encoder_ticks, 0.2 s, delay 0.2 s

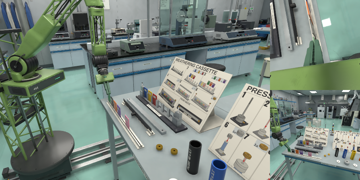R joints -14 43 140 -122 40 4, 675 14 70, 42 -46 -78, -74 -67 0, 2. Torso joints 628. Base. Camera 1138 -853 519, -29 87 -40, 95 30 -4
1893,2538,3639,664,2501,2091,2,628,0,0,2048

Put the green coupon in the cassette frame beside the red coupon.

1906,2476,3584,787,2449,1921,0,628,0,0,2048
